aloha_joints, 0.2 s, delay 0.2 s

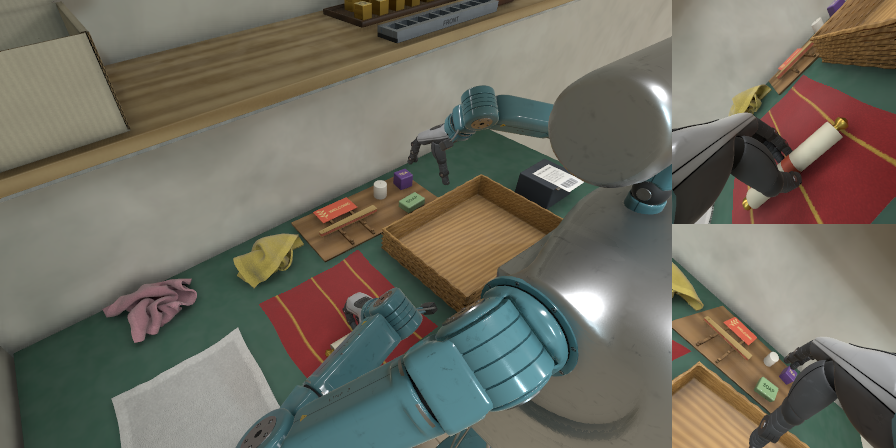R joints 79 35 -64 110 -134 93 -118, 540 -140 211, 0 0 -100, 100 0 0, 96, tips 15 -12 123, 21 106 124, 4 106 125. L joints 35 55 -68 139 7 -84 77, 364 192 29, 4 0 -100, -100 0 -4, 23, tips 15 -27 124, 21 -64 125, 4 -66 125. Torso joints 311. Base. Camera -54 492 794, 64 -38 -66, -56 -83 -6
[0.617, 0.960, -1.194, 2.432, 0.123, -1.468, 1.341, 0.24, 0.015, -0.027, 0.124, 0.021, -0.064, 0.125, 0.004, -0.066, 0.125, 1.374, 0.613, -1.116, 1.911, -2.337, 1.631, -2.053, 1.00, 0.015, -0.012, 0.123, 0.021, 0.106, 0.124, 0.004, 0.106, 0.125, 0.311, 0.000, 0.000, 0.000]

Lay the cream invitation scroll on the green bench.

[0.607, 0.957, -1.200, 2.418, 0.108, -1.454, 1.343, 0.08, 0.016, -0.039, 0.122, 0.021, -0.055, 0.123, 0.004, -0.062, 0.124, 1.374, 0.613, -1.115, 1.911, -2.337, 1.631, -2.053, 1.00, 0.015, -0.012, 0.123, 0.021, 0.106, 0.124, 0.004, 0.106, 0.125, 0.311, 0.000, 0.000, 0.000]
